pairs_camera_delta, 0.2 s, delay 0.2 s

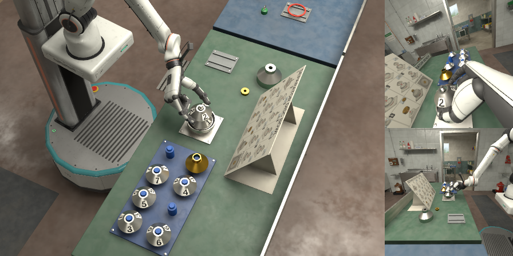R 25 -68 1933, 69 69 23, -54 70 -47, 55, tips 21 13 176, 21 117 178, 9 63 92, -14 60 82, -31 59 75. Base. Camera 1671, -2 -56 -83

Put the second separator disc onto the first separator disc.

position x=+0 y=+7 z=+10 rotation rx=+0.0 ry=-0.2 rz=+0.2 grip=-15 thumb thumb_x=+1 thumb_y=+7 thumb_z=+0 index index_x=+0 index_y=-7 index_z=+0 middle middle_x=+0 middle_y=+0 middle_z=+0 ring ring_x=+0 ring_y=+0 ring_z=+0 little little_x=+1 little_y=-1 little_z=+1
